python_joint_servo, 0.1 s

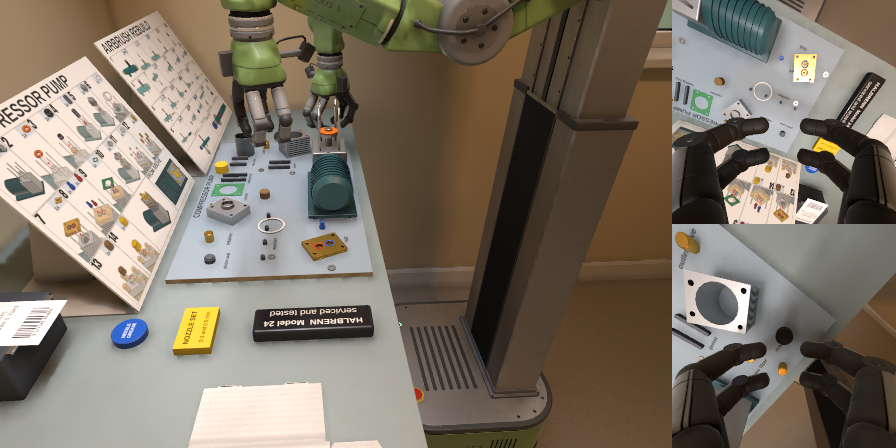R joints 1 -53 76 65 146 107 -72, 348 -202 873, 0 0 -100, -79 -61 0, 33, tips 18 -25 131, 18 24 130, -18 24 130, -18 -24 130. L joints 0 -20 70 64 119 150 51, 469 197 1012, 0 -1 -100, -39 92 -1, 30, tips 18 23 131, 18 -23 130, -18 -23 130, -18 23 130. Torso joints 828. Base. Camera 390 846 1278, -4 -83 -55, -100 5 0
right.servo_j([0.013, -0.926, 1.327, 1.132, 2.547, 1.861, -1.260])
right.gripper.move(0.033)
right.move_thumb(0.018, -0.025, 0.131)
right.move_index(0.018, 0.024, 0.130)
right.move_middle(-0.018, 0.024, 0.130)
right.move_ring(-0.018, -0.024, 0.130)
left.servo_j([0.004, -0.351, 1.220, 1.110, 2.076, 2.614, 0.894])
left.gripper.move(0.030)
left.move_thumb(0.018, 0.023, 0.131)
left.move_index(0.018, -0.023, 0.130)
left.move_middle(-0.018, -0.023, 0.130)
left.move_ring(-0.018, 0.023, 0.130)
torso.move(0.828)
base.move(0.000, 0.000, 0.000)

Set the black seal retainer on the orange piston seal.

right.servo_j([-0.002, -0.927, 1.275, 1.124, 2.586, 1.777, -1.414])
right.gripper.move(0.032)
right.move_thumb(0.018, -0.024, 0.131)
right.move_index(0.018, 0.024, 0.131)
right.move_middle(-0.018, 0.024, 0.131)
right.move_ring(-0.018, -0.024, 0.131)
left.servo_j([0.081, -0.279, 1.200, 1.045, 2.096, 2.574, 0.802])
left.move_middle(-0.018, -0.023, 0.131)
left.move_ring(-0.018, 0.023, 0.131)
torso.move(0.826)
